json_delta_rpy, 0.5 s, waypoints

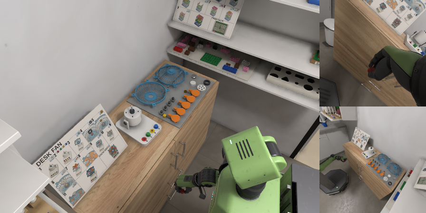R 250 -200 756, 0 0 -100, 100 -7 0, 13, tips 15 33 124, 24 60 125, 6 61 125, -10 43 56. Base. Camera 197 386 2041, 20 -64 -74, -95 -30 1

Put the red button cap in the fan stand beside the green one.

{"arm": {"position": {"x": 12.6, "y": -7.6, "z": 10.9}, "rotation": {"roll": -0.1, "pitch": 0.4, "yaw": -2.0}, "grip": 0.00, "thumb": {"thumb_x": 1.4, "thumb_y": 14.8, "thumb_z": -4.0}, "index": {"index_x": -1.9, "index_y": -9.8, "index_z": -3.0}, "middle": {"middle_x": 0.7, "middle_y": -5.2, "middle_z": -1.3}, "ring": {"ring_x": 0.0, "ring_y": 0.1, "ring_z": 0.0}}}
